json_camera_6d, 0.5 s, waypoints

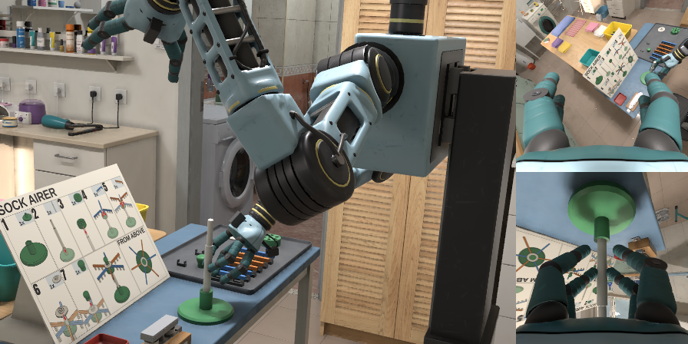R -90 206 1396, -67 73 -16, 45 23 -86, 29, tips 19 -23 131, 19 22 131, -19 13 129, -19 -14 129. L -182 -182 979, -45 37 81, 89 31 35, 112, tips 19 66 131, 19 -66 131, -19 -66 131, -19 66 131. Base. Camera 614, 5 -97 -22
{"right": {"position": [-0.090, 0.206, 1.396], "rotation": [0.594, 0.646, 0.479, 0.450, 0.226, -0.864], "gripper": 0.029, "thumb": [0.019, -0.023, 0.131], "index": [0.019, 0.022, 0.131], "middle": [-0.019, 0.013, 0.129], "ring": [-0.019, -0.014, 0.129]}, "left": {"position": [-0.182, -0.182, 0.979], "rotation": [0.123, -0.876, 0.466, 0.886, 0.308, 0.346], "gripper": 0.112, "thumb": [0.019, 0.066, 0.131], "index": [0.019, -0.066, 0.131], "middle": [-0.019, -0.066, 0.131], "ring": [-0.019, 0.066, 0.131]}, "base": [0.000, 0.000, 0.000]}

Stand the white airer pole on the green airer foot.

{"right": {"position": [-0.091, 0.207, 1.396], "rotation": [0.595, 0.646, 0.479, 0.449, 0.227, -0.864], "gripper": 0.035, "thumb": [0.019, -0.027, 0.131], "index": [0.019, 0.026, 0.131], "middle": [-0.019, 0.018, 0.129], "ring": [-0.019, -0.018, 0.129]}, "left": {"position": [-0.182, -0.182, 0.980], "rotation": [0.124, -0.876, 0.467, 0.886, 0.310, 0.346], "gripper": 0.112, "thumb": [0.019, 0.066, 0.131], "index": [0.019, -0.066, 0.131], "middle": [-0.019, -0.066, 0.131], "ring": [-0.019, 0.066, 0.131]}, "base": [0.000, 0.000, 0.000]}
